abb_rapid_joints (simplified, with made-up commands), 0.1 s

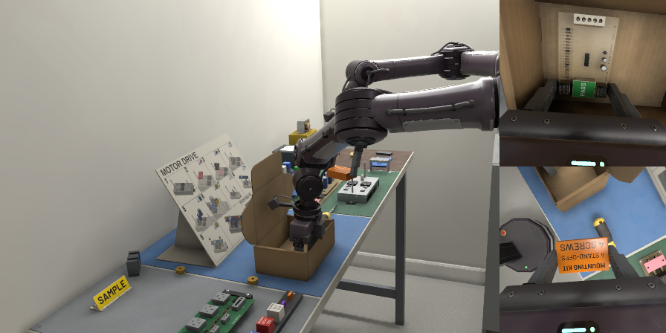R joints 88 53 -89 92 -73 7 64, 548 -221 182, 13 28 -95, 91 -42 0, 74. L joints 86 4 -120 60 -59 7 150, 573 42 20, 8 0 -100, -1 -100 0, 79. Torso joints 845. Base. Camera 151 1111 616, 44 -85 -28, -89 -44 -8
T_ROB_R: MoveAbsJ [88.0,53.5,-88.7,92.2,-73.4,6.5,64.3], v10, fine, tool0;
T_ROB_R: g_MoveTo 73.8;
T_ROB_L: MoveAbsJ [86.5,4.5,-120.3,60.1,-58.7,7.4,149.6], v10, fine, tool0;
T_ROB_L: g_MoveTo 79.4;
Set_torso [844.6];
Set_base [0.0,0.0,0.0];

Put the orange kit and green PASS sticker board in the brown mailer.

T_ROB_R: MoveAbsJ [88.1,52.3,-88.8,91.3,-73.5,6.8,63.7], v50, fine, tool0;
T_ROB_R: g_MoveTo 71.7;
T_ROB_L: MoveAbsJ [87.2,5.0,-119.8,61.3,-59.4,7.2,149.8], v50, fine, tool0;
T_ROB_L: g_MoveTo 84.4;
Set_base [-0.1,0.0,0.0];
